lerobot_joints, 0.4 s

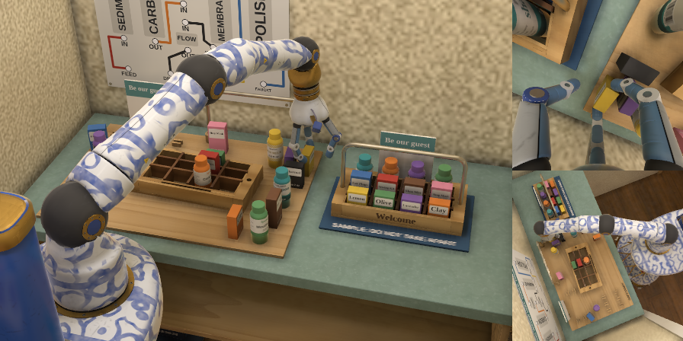R joints 26 63 4 47 -10 68 -106, 631 -293 72, -1 -10 -99, 9 99 -11, 51, tips 0 -38 147, 28 14 149, -28 15 149. Torso joints 536. Base. Camera -830 -599 1091, 78 24 -58, 27 -96 -3
{"j1.pos": 26.4, "j2.pos": 62.7, "j3.pos": 3.7, "j4.pos": 47.4, "j5.pos": -9.7, "j6.pos": 68.3, "j7.pos": -106.1, "grip.pos": 36, "thumb_x.pos": 0.0, "thumb_y.pos": -37.8, "thumb_z.pos": 146.5, "index_x.pos": 28.1, "index_y.pos": 14.4, "index_z.pos": 148.6, "middle_x.pos": -27.9, "middle_y.pos": 15.4, "middle_z.pos": 148.7, "t1.pos": 536.5, "forward.pos": 0.0, "left.pos": 0.0, "turn_left.pos": 0.0}

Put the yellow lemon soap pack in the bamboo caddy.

{"j1.pos": 26.4, "j2.pos": 60.0, "j3.pos": 4.0, "j4.pos": 45.4, "j5.pos": -9.6, "j6.pos": 73.0, "j7.pos": -106.7, "grip.pos": 26, "thumb_x.pos": 0.0, "thumb_y.pos": -37.9, "thumb_z.pos": 146.5, "index_x.pos": 21.2, "index_y.pos": 13.1, "index_z.pos": 147.1, "middle_x.pos": -21.2, "middle_y.pos": 14.6, "middle_z.pos": 147.3, "t1.pos": 536.5, "forward.pos": 0.0, "left.pos": 0.0, "turn_left.pos": 0.0}
